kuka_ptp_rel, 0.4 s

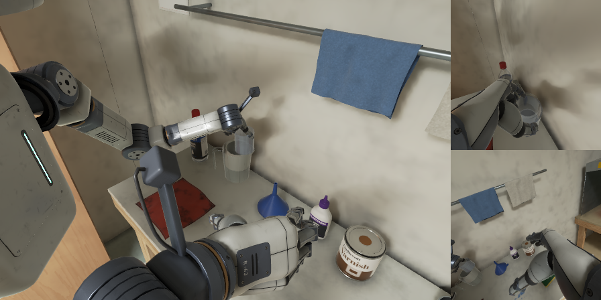R joints 34 37 -22 127 -121 69 -111, 437 -24 1356, 0 80 -59, 100 3 3, 96, tips 15 -12 123, 21 106 124, 4 106 125, -13 107 122, -28 104 102. L joints 15 31 5 88 -21 -94 123, 434 523 1153, 48 36 -80, 58 -81 -2, 42, tips 15 -8 124, 14 -86 125, 6 -45 62, -10 -42 56, -22 -42 51. Torso joints 860. Camera 408 -276 1659, -4 80 -59, 100 3 -2

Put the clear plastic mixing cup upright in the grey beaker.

R: PTP_REL {A1 -0.06, A2 0.02, A3 0.03, A4 -0.03, A5 0.03, A6 -0.06, A7 -0.07}
L: PTP_REL {A1 1.78, A2 3.80, A3 4.98, A4 -11.83, A5 1.69, A6 7.04, A7 0.81}
L: GRIP(26.9)
